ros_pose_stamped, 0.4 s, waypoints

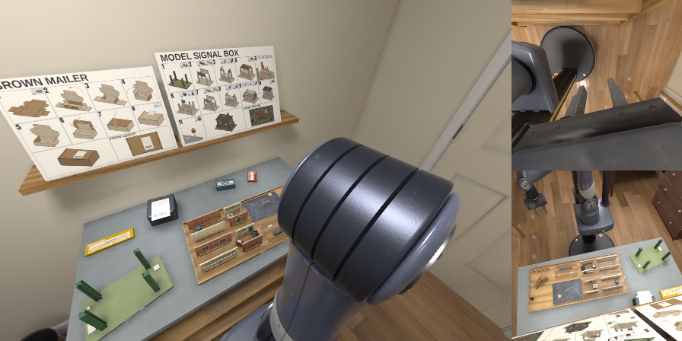R 102 -307 266, -1 0 -100, 28 -96 0, 41. Base. Camera 14 110 755, 68 -39 -62, -50 -87 0
pose: {position: {x: 0.1017, y: -0.3071, z: 0.2661}, orientation: {x: 0.990, y: 0.143, z: -0.005, w: 0.001}}
gripper: {position: 0.0410}
base: {forward: 0.0000, left: 0.0000, turn_left: 0.000}

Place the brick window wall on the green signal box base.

pose: {position: {x: 0.2101, y: -0.2128, z: 0.2173}, orientation: {x: 0.944, y: 0.329, z: -0.002, w: 0.000}}
gripper: {position: 0.0155}
